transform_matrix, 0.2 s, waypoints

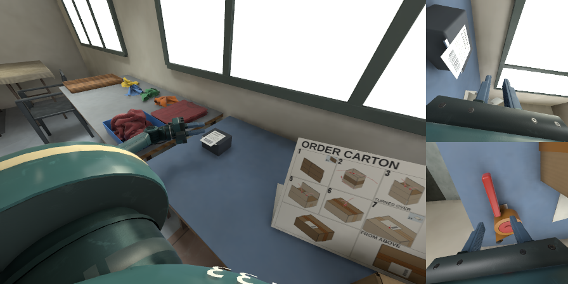R 533 -545 127, 37 6 -93, -18 98 0, 55. L 481 487 170, 84 -55 2, -6 -6 100, 25. Base. Head 43 37. Camera 93 59 527, 58 54 -60, 68 -73 0
right matrix: -0.914 -0.178 0.365 0.533 -0.166 0.984 0.064 -0.545 -0.371 -0.002 -0.929 0.127; gripper: 0.055
left matrix: 0.546 -0.059 0.836 0.481 0.834 -0.059 -0.549 0.487 0.082 0.997 0.017 0.170; gripper: 0.025
base: 0.000 0.000 0.000
head: 0.750 0.648

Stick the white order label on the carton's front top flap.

right matrix: -0.913 -0.182 0.365 0.533 -0.172 0.983 0.060 -0.545 -0.369 -0.008 -0.929 0.132
left matrix: 0.419 0.003 0.908 0.471 0.908 -0.009 -0.419 0.520 0.007 1.000 -0.007 0.151
